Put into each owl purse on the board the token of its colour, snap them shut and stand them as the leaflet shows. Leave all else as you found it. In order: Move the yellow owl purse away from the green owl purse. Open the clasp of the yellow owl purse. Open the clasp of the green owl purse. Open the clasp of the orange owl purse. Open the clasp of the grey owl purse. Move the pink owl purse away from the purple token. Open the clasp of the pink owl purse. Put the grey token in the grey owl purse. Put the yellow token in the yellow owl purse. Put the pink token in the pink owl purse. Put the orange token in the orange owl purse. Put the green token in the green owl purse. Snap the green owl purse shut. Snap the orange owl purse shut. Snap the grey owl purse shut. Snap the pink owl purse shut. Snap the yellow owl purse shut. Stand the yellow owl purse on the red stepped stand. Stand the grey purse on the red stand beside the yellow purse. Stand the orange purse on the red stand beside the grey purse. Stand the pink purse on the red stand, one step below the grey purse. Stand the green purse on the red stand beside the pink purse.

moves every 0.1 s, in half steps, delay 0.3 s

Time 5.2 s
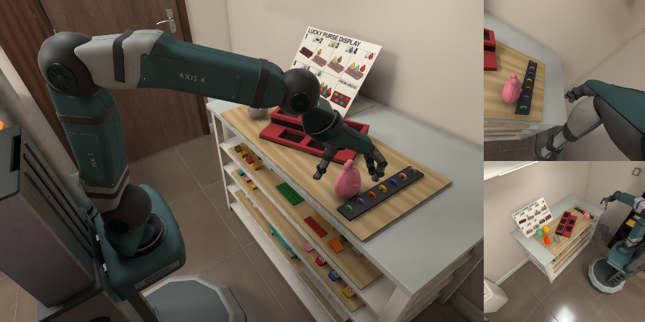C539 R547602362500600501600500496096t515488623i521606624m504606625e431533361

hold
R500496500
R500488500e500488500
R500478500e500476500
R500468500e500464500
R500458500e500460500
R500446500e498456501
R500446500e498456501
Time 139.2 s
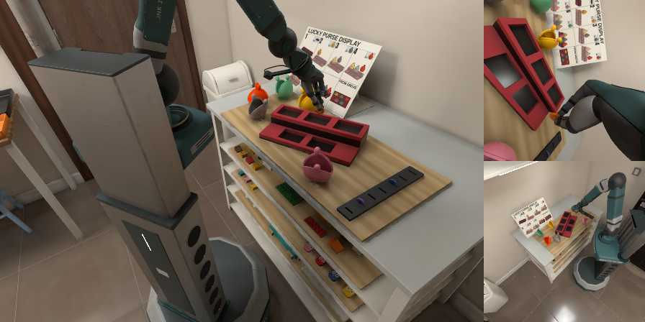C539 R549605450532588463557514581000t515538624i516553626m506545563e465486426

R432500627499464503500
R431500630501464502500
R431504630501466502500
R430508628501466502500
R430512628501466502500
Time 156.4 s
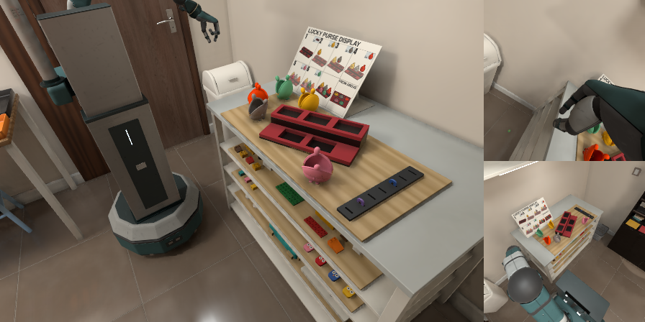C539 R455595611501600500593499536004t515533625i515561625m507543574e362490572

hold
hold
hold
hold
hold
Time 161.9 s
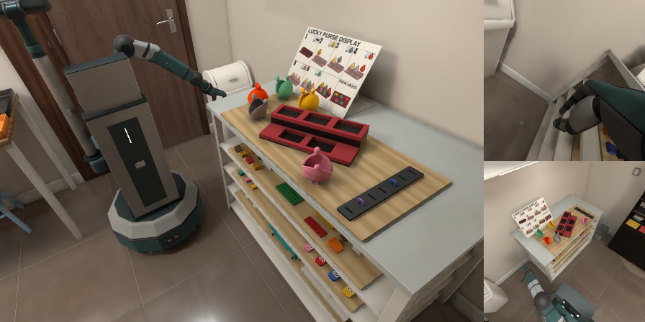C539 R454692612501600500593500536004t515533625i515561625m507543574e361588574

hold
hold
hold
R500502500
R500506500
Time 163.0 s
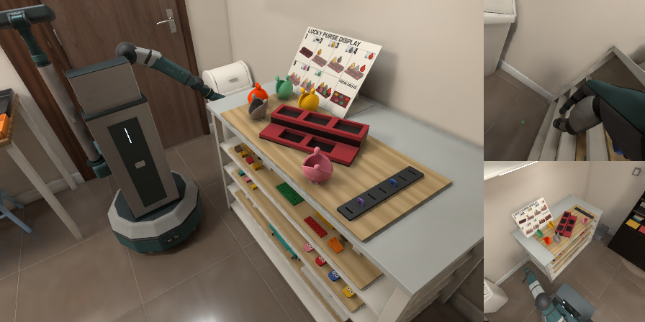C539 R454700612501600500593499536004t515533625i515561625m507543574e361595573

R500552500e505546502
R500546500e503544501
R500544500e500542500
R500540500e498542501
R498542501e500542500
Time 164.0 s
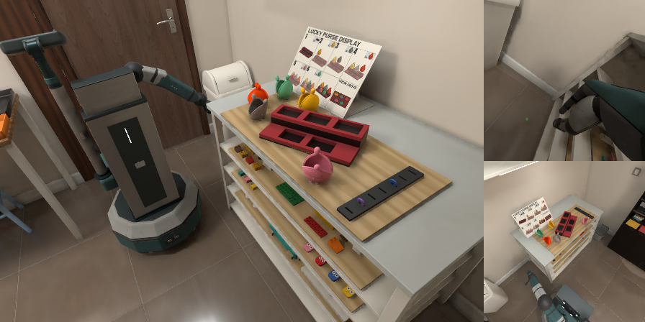C539 R454724612501600500593499536004t515533625i515561625m507543574e362618574

R500544500e500544500
R500542500e500544500
R500544500e500544500
R500542500e500544500
R500544500e500544500
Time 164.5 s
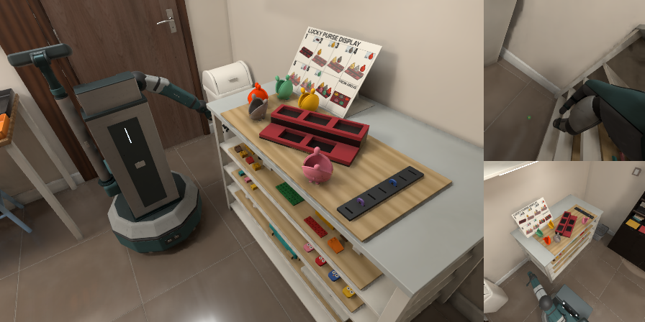C539 R454734612501600500593499536004t515533625i515561625m507543574e362629574

R500544500e500544500
R500542500e500544500
R500544500e500544500
R500542500e500544500
R500544500e500544500
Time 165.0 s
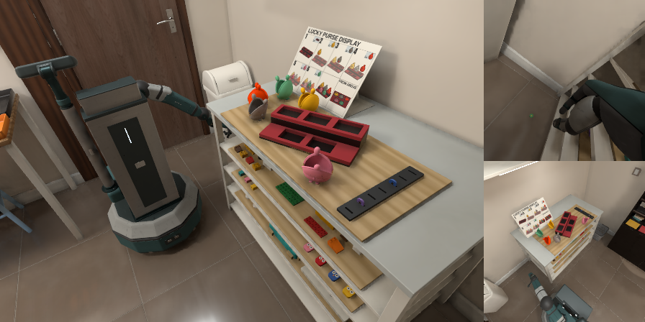C539 R454745612501600500593499536004t515533625i515561625m507543574e362641574

R500542500e497544499
R500538500e495542498
R500528500e493538498
R500518500e496524500
R500510500e500510500
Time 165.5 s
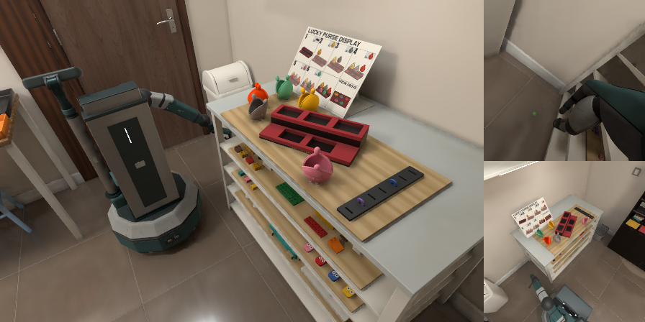C539 R454757612501600500593499536004t515533625i515561625m507543574e362652574

hold
hold
hold
Rt500499500
Rt500493501i499509502
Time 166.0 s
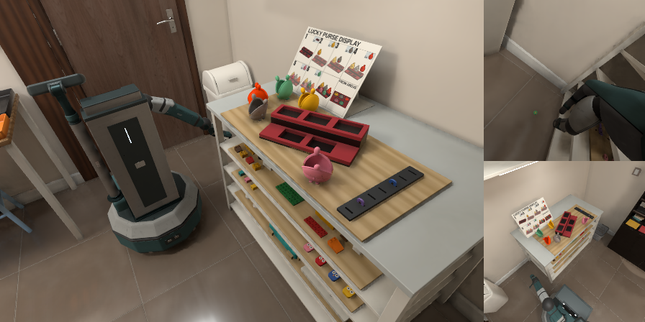C539 R454760612501600500593499536004t515533625i515561625m507543574e361655573

Rt500478503i499524503
Rt500465500i499535500
Rt500463497i500534496
Ri501521496
hold
Ri501503499
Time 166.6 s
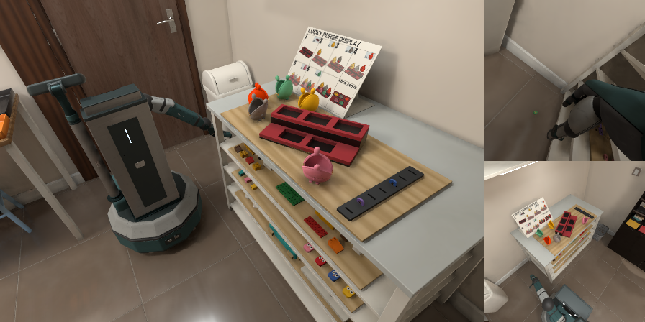C539 R454760612501600500593499536061t515496625i514600625m507543574e361655573

hold
R503506501t500511501i500493501
R512524504t501515501i500487501
R526548507t501514499i500489500
R540576511t500510494i500493498
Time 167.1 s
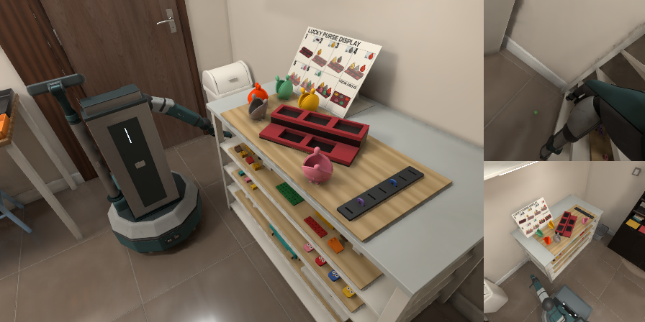C539 R454761612501600500593499536061t515495624i515599626m507543574e362655574

R548594514t500511487i500492488
R553604517500502500500t500510484i500489482
R557606517t501510488i501490485
R559608516t500505493i501491492
R557610517i501497498
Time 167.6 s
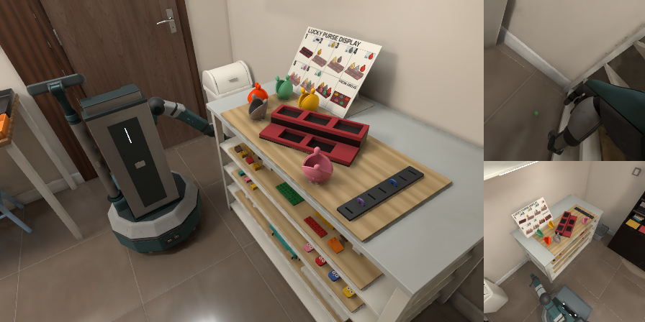C539 R466782616500600500594500535032t516514610i516579612m507543574e378667579

R555608516t500502499
R552606515t500506499i500497499m500500499
R550602514t500502500i500499500m499500500
R545600513502502499500t501505499i501493498m500500498
R541598513t500498500i500499500m500500501
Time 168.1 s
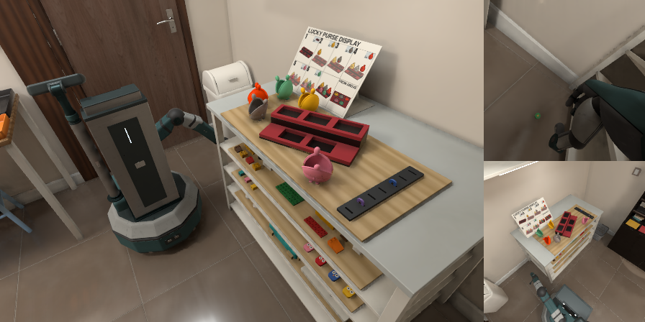C539 R479807620499600499594501535024t516520606i517574607m507543574e396690586

R538594511t501503500i501495499m500500499
R534592511t500498501i499503501m500500501
R531586510
R526572507m500500501
R521552505
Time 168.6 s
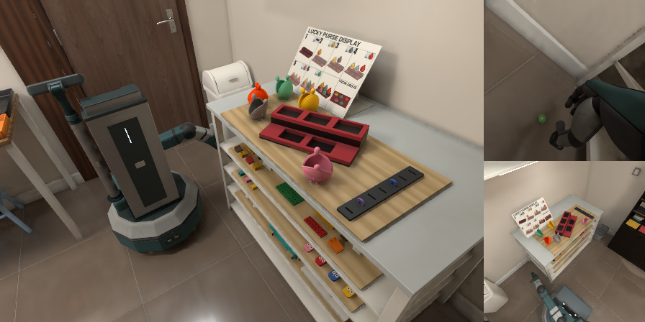C539 R489832623499600500594501534018t517523606i517569606m506543573e405717589

R514534503
R508520504
hold
R500502500
hold
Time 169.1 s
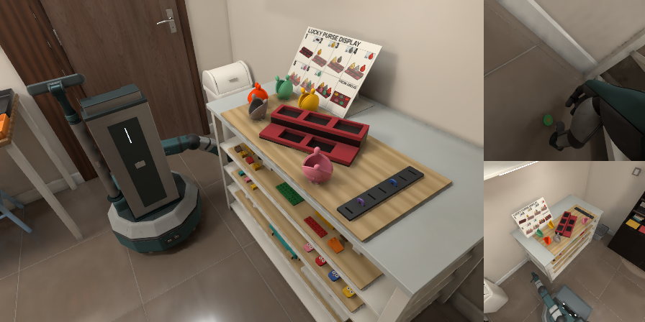C539 R494845624499600500594501534022t517521606i517573607m506543574e407733589

hold
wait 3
R502518499
R502538499
R500554500500500500500
R500554500
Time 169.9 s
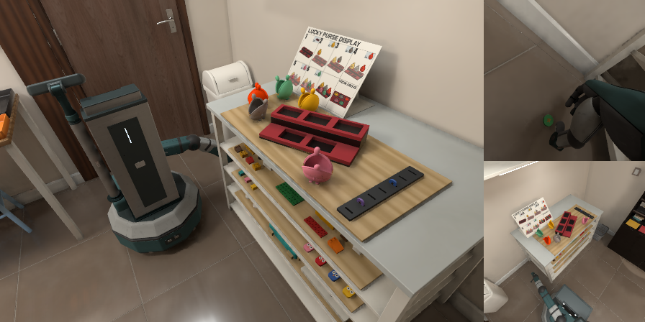C539 R494848624500600500594500534022t517521606i517573607m506543574e407734589

R498548501
R500534500
R500518500
hold
Ri500500501
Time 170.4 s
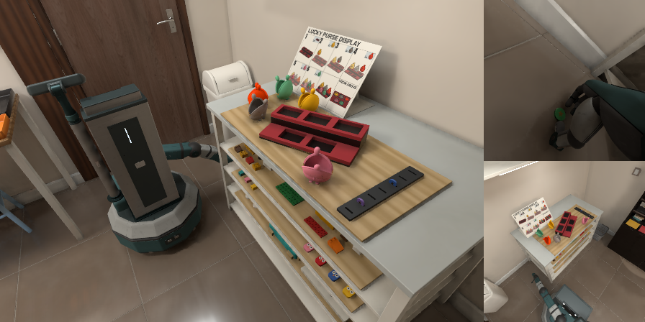C539 R494859624500600500594500534022t517521606i517573607m506543574e405748589

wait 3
Ri500501501
hold
Rt500501500
Ri500501502
Ri499501502
hold
hold
Rt500505500i500495501
R497504499i501495500
Ri501495500
Ri501495500
Rt500501500i500495500
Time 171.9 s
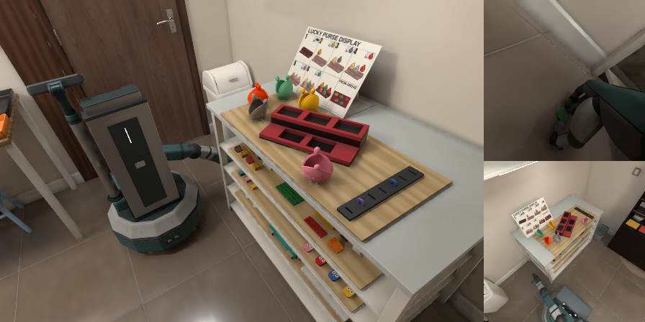C539 R494859624501600500594499534018t517524606i517570608m506543574e405749589

Rt500497500i500495500
Ri500495500
Ri500495500
hold
Ri500496500
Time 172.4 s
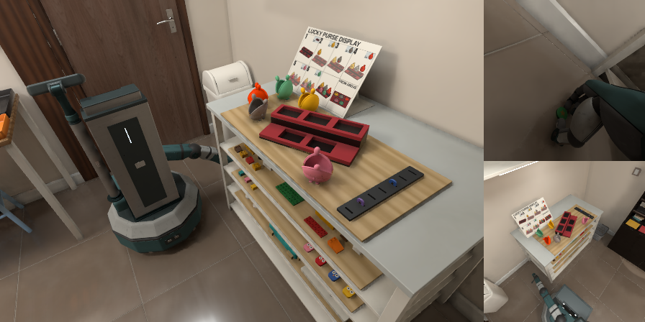C539 R494859624500600500594500534013t517526606i518564607m506543574e405749588

Rt500501500i500499500
Rt500504499i500498499m500500498
R497504499m500500497
Rt501504499i501497499m500500497
Rm500500497
Rm500500497
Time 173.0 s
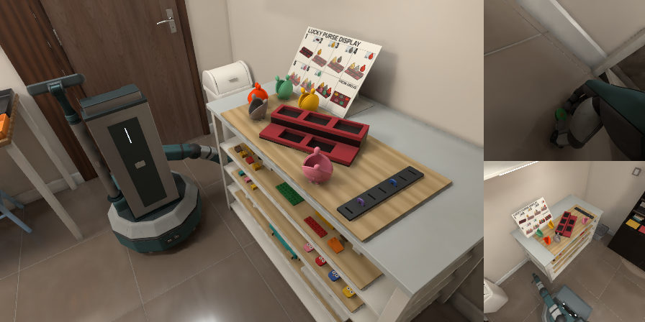C539 R494859624500600500594500534012t517525606i518561607m506543573e405749589

Rm500500497
Rm500500497
hold
R498500501m500500497
R498494501
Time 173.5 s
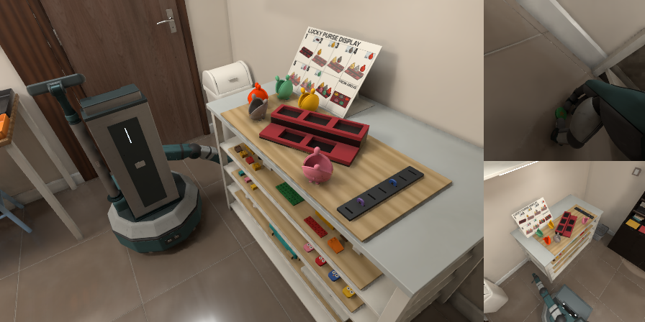C539 R494859624500600500594500534011t518527606i518561608m506544568e405749589

R499484498
R501476497t499500499m500501500
R500464500m500501501
R498446501i500497499m500500502
R493426498
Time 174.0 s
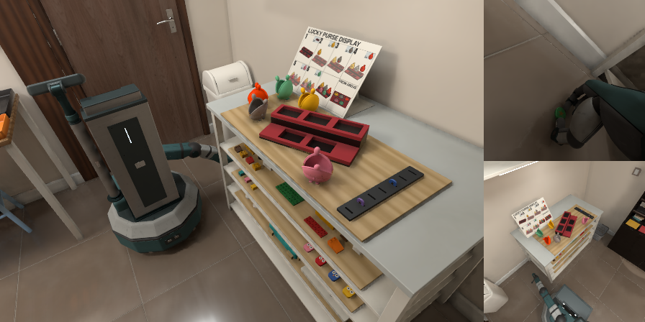C539 R494856624500600500594500534011t518527606i518561608m506544565e406745589

R483416495m500500502
R471410491
R462406489
R455402487t500502499i501496498
R453402488m500500499
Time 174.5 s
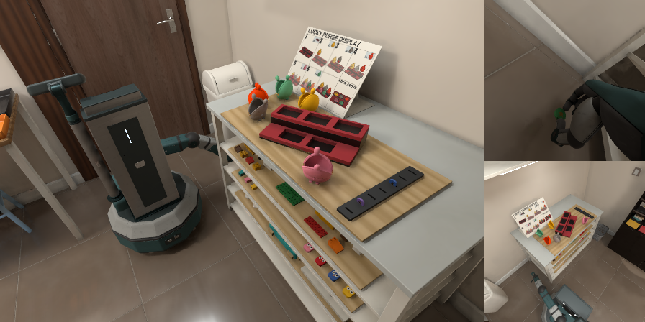C539 R490838623501600500594499534011t517526606i518561608m506544567e406723589

R453402488t500503499i501495498m500500498
R452402486499498503500
R452402486m500500498
R454402485
R455402487
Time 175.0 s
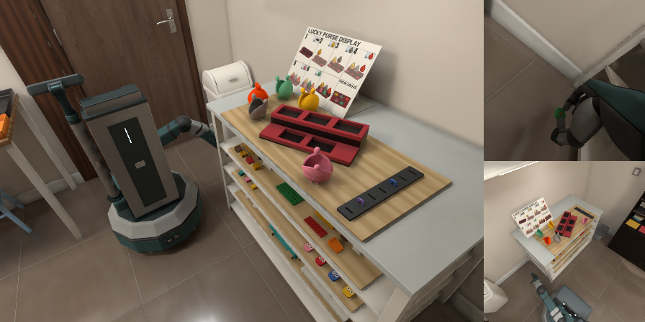C539 R479813620501600500594499534011t517527607i518561608m506544566e398694586

R453402488
R453402488
R452402486
R454404485
R455404487
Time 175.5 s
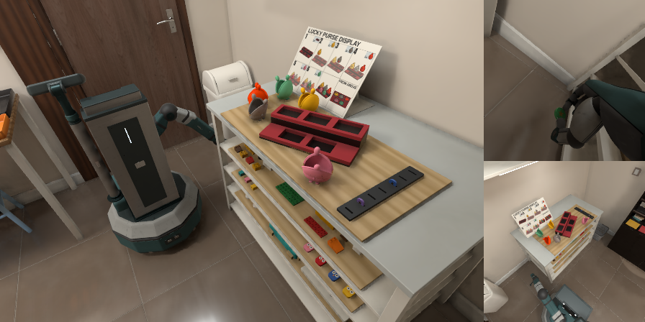C539 R466787616501600500594499535011t517527607i518561608m506544565e383672581

R460414489498498501500
R467430491
R476450494
R486468497t499501499
R493482498t499500499i500496498m500500501
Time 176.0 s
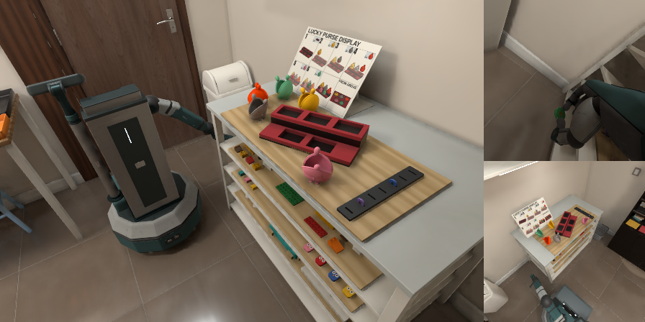C539 R456765613501600500593499536011t517527607i518561608m506544565e365657575

Rm500500502
hold
Rm500500502
hold
hold
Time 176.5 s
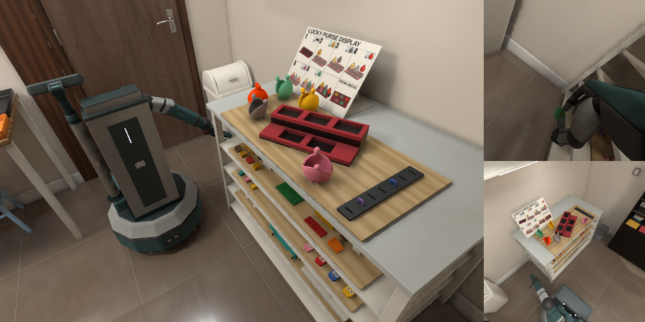C539 R453761613500600500593500536011t517526607i518560608m506544567e361655574

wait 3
R500498500
R500494500
R500486500e500488500
R500480500e500478500
R500474500e503470501
R500470500e503466501
R500460500e500460500
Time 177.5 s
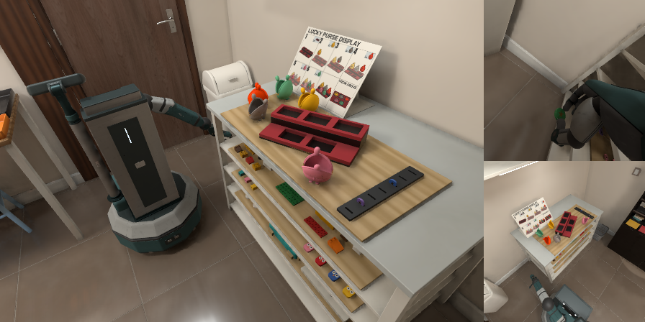C539 R454758613500600500593500536011t517526607i518560608m506544568e361653574

R500454500e497458499
R500448500e495456498
R500450500e496456500
R500452500e497456499
R500458500e500458500
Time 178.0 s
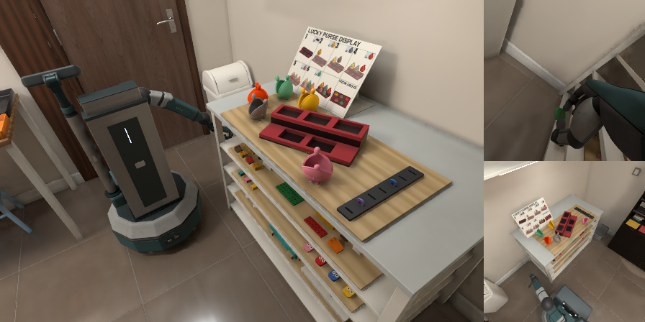C539 R453749612500600500593500536011t517526607i518560608m506544568e361643573

R500458500e500458500
R500460500e500458500
R500458500e500458500
R500456500e500458500
R500458500e500458500
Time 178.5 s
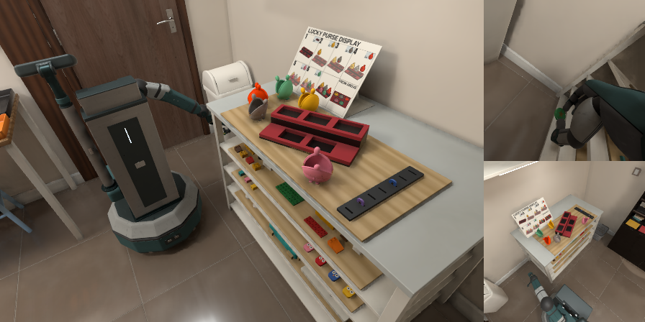C539 R453737612500600500593500536011t517526607i518560608m506544568e361632573

R500460500e501458502
R498458501e500458500
R498456501e500458500
R500458500e500458500
R500460500e503458501
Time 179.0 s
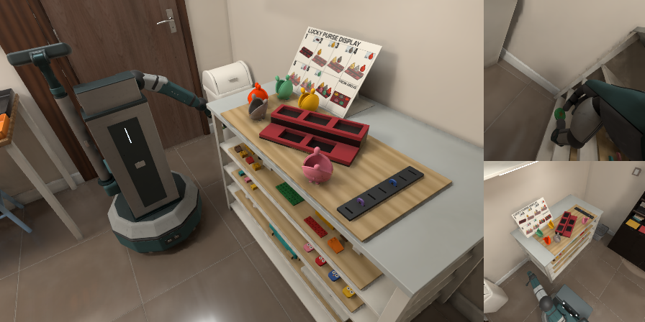C539 R453725612500600500593500536011t517526607i518560608m506544568e361621573

R500456500e500456500
R500456500e500456500
R501456502e500458500
R501458502e500458500
R500458500e500458500
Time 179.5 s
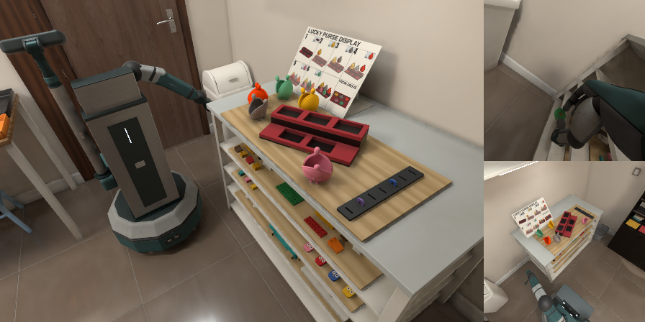C539 R453715612500600500593500536011t517526607i518560608m506544568e360610573

R500458500e500458500
R500458500e500458500
R500460500e500458500
R500456500e500458500
R500458500e500458500
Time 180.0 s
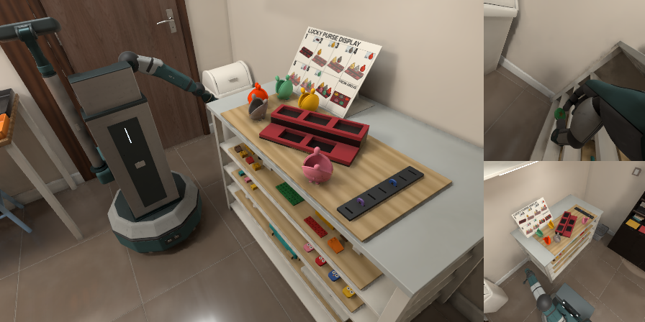C539 R453704613500600500593500536011t517526607i518560608m506544568e361599573

R500458500e500458500
R500458500e500458500
R500458500e500458500
R500458500e500458500
R500458500e500458500
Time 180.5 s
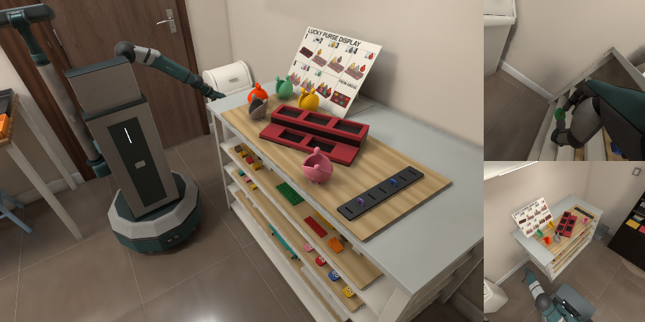C539 R453693613500600500593500536011t517526607i518560608m506544568e361588573

R500456500e500458500
R500458500e500458500
R500458500e500458500
R498458501e500458500
R500458500e500458500
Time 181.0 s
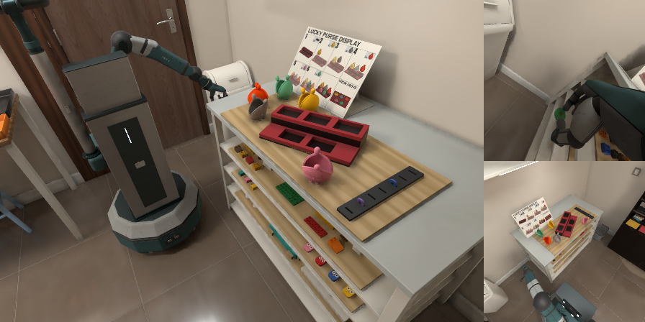C539 R454682612500600500593500536011t517526607i518560608m506544568e361577573

R500460500e503458501
R500456500e500456500
R500456500e500456500
R500460500e503458501
R500466500e505460502
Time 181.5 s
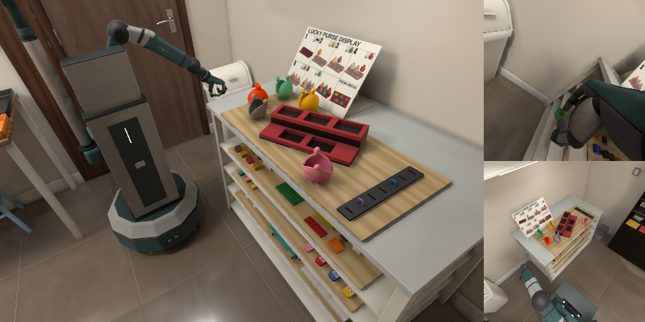C539 R454671612500600500593500536011t517526607i518560608m506544568e361566573

R500472500e505464502
R498478501e503474501
R500486500e500486500
R500492500e500494500
hold
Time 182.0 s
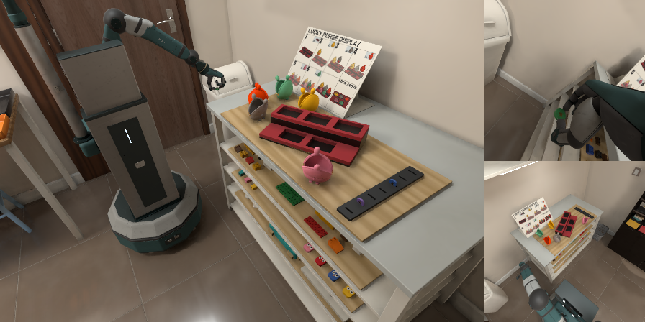C539 R454662612500600500593500536011t517526607i518560608m506544568e362556574

hold
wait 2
R500492500
R500482500e500484500
R500472500e500472500
R500466500e503462501
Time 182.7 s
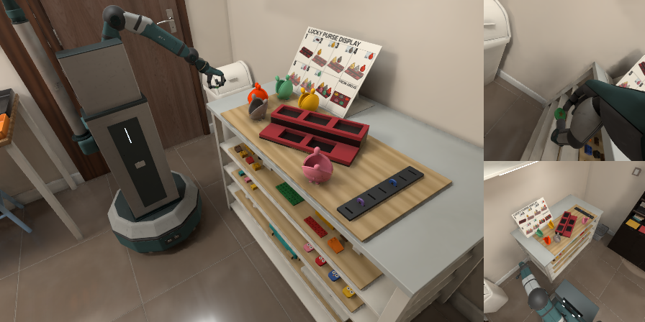C539 R454660612500600500593500536011t517526607i518560608m506544568e361555574

R498458501e500458500
R500448500e497454499
R500444500e495454498
R500450500e497456499
R500456500e500456500
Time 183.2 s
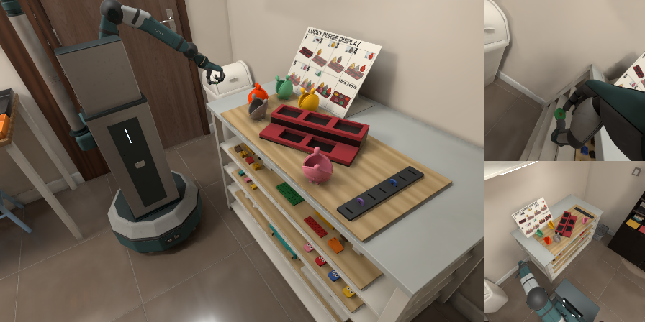C539 R453652613500600500593500536011t517526607i518560608m506544568e361546573

R500456500e500456500
R500456500e500456500
R500456500e500456500
R500456500e500456500
R500456500e500456500
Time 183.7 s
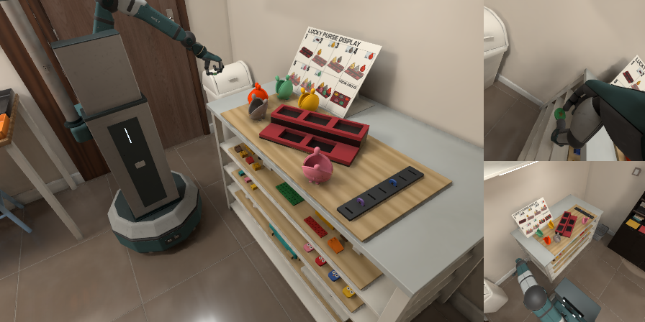C539 R453639612500600500593500536011t517526607i518560608m506544568e361534573

R500456500e500456500
R501458502e500456500
R501456502e500456500
R498454501e498456501
R498456501e500456500
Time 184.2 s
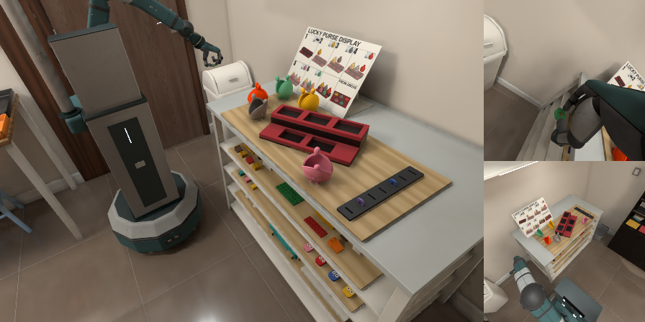C539 R453628612500600500593500536011t517526607i518560608m506544568e361523573

R500458500e500456500
R500456500e500456500
R500456500e500456500
R500454500e500456500
R500456500e500456500
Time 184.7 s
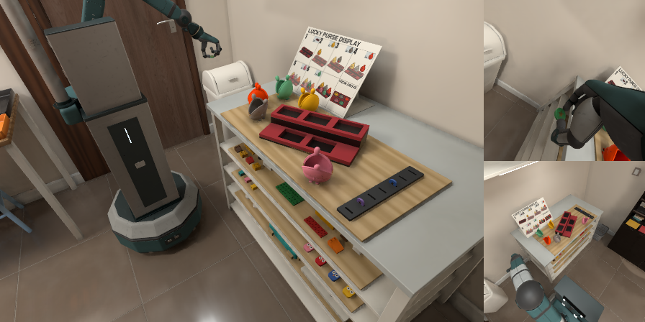C539 R453616613500600500593500536011t517526607i518560608m506544568e361511573

R500456500e500456500
R500458500e500456500
R500458500e500458500
R500460500e500458500
R500464500e503460501
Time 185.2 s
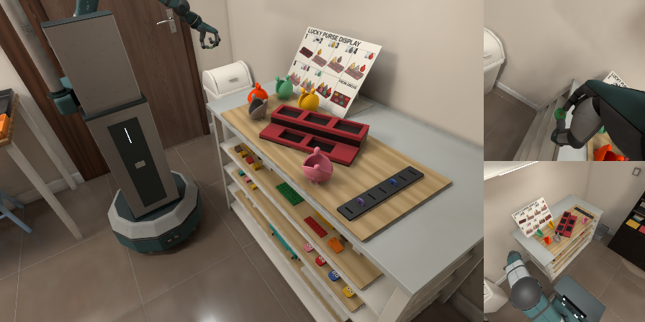C539 R453605613500600500593500536011t517526607i518560608m506544568e361500573

R500472500e507464502
R500482500e505476502
hold
hold
hold
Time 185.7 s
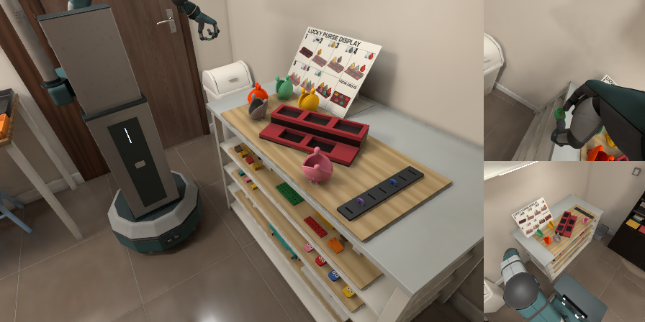C539 R454596613500600500593500536011t517526607i518560608m506544568e362491574

hold
hold
B499500500
B495500500
B488500500
B481500500
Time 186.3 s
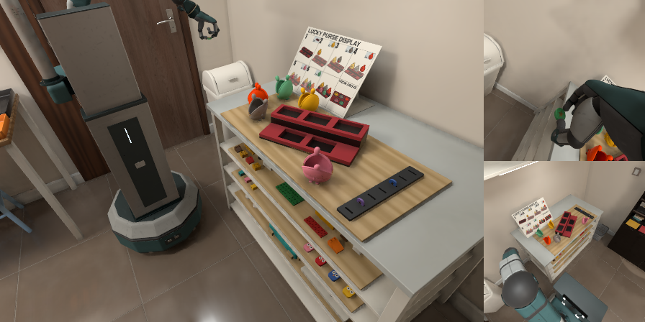C539 R454596613500600500593500536011t517526607i518560608m506544568e362491574

B475500500
B469500500
B463500500
B457500500
B452500499
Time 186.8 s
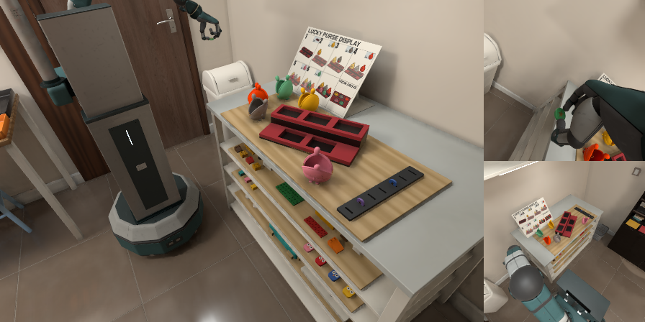C539 R458596605500600500593500536011t517526607i518560608m506544568e367491565

B447500499
B442500499
B438500499
B435500499
B431500499
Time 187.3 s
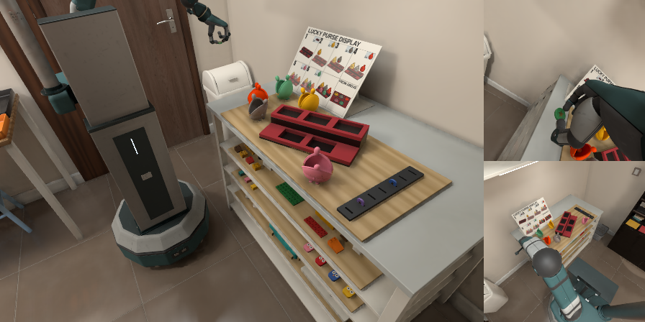C539 R471596585500600500593500535011t517526607i518560608m506544568e381491543

B428500500
B426500499
B425500499
B424500499
B423500499
